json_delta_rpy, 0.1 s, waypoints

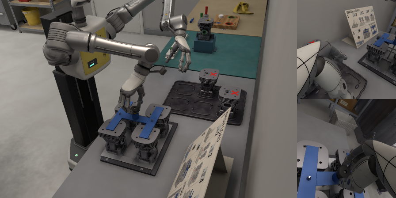R 616 -290 194, 1 0 -100, -31 -95 0, 27, tips 16 32 134, 26 76 135, 7 75 134, -11 73 131. L 592 82 203, -20 -54 -82, -94 35 -1, 104, tips 9 10 133, 24 -110 136, 6 -112 136, -11 -112 132. Base. Camera 1187 -965 885, -48 65 -59, 83 55 -6

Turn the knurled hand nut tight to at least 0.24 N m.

{"right": {"position": {"x": 1.4, "y": -3.4, "z": -0.8}, "rotation": {"roll": -0.1, "pitch": 0.4, "yaw": -52.3}, "grip": 0.12, "thumb": {"thumb_x": 2.9, "thumb_y": 29.6, "thumb_z": -11.0}, "index": {"index_x": -2.2, "index_y": -16.9, "index_z": -4.9}, "middle": {"middle_x": -0.1, "middle_y": -6.7, "middle_z": -2.0}, "ring": {"ring_x": 0.0, "ring_y": -1.1, "ring_z": 0.0}}, "left": {"position": {"x": -0.3, "y": -1.0, "z": -0.1}, "rotation": {"roll": 0.1, "pitch": 0.0, "yaw": -0.5}, "thumb": {"thumb_x": -0.5, "thumb_y": 0.9, "thumb_z": -0.6}, "index": {"index_x": 0.1, "index_y": -2.1, "index_z": -0.2}, "middle": {"middle_x": 0.9, "middle_y": -0.5, "middle_z": 0.2}, "ring": {"ring_x": 0.0, "ring_y": -0.5, "ring_z": -0.1}}, "base": {"forward": 0.1, "left": 0.6, "turn_left": 0.0}}
